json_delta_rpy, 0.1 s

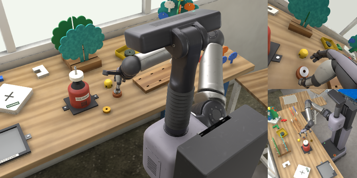R 478 -83 54, 14 21 -97, 83 -56 0, 60, tips 12 3 104, 20 76 105, 6 75 105, -8 34 55. Base. Camera -339 426 853, 61 -45 -65, -59 -81 0

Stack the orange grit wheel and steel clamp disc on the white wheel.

{"arm": {"position": {"x": -0.2, "y": -0.5, "z": -7.9}, "grip": 0.66, "thumb": {"thumb_x": 0.0, "thumb_y": 2.7, "thumb_z": 0.0}}}
